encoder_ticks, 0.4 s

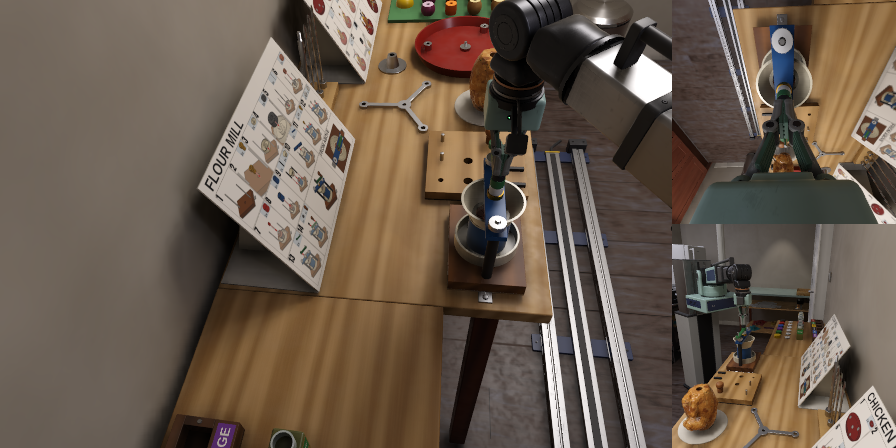R joints 22 96 66 66 0 -96 -144, 594 -222 226, 1 0 -100, 85 52 1, 0. Torso joints 696. Camera 377 333 779, 48 -44 -76, -76 -64 -11
2301,3146,66,66,2049,953,414,0,696

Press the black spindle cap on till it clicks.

2302,3149,67,67,2049,948,413,0,694
